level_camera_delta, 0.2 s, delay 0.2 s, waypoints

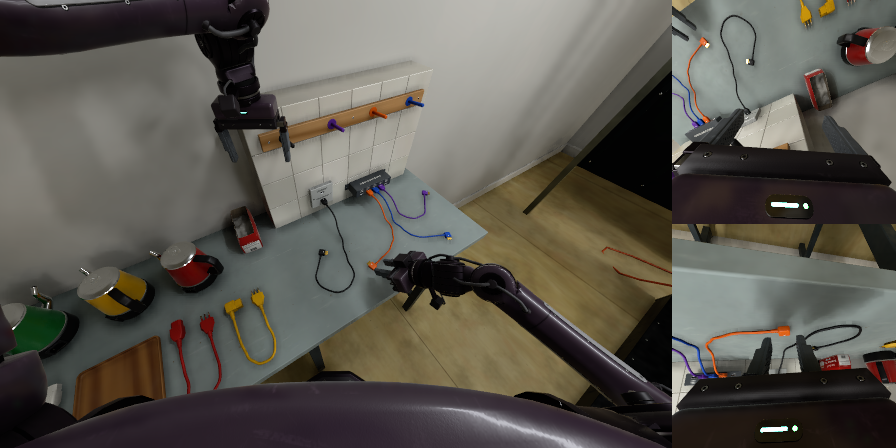R 138 592 316, -50 71 49, -70 0 -71, 33. L -171 296 440, 0 100 0, -100 0 -1, 110. Camera 634, 0 78 63, 100 0 0

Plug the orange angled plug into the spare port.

R493512505500500500500 L501500500500500500500
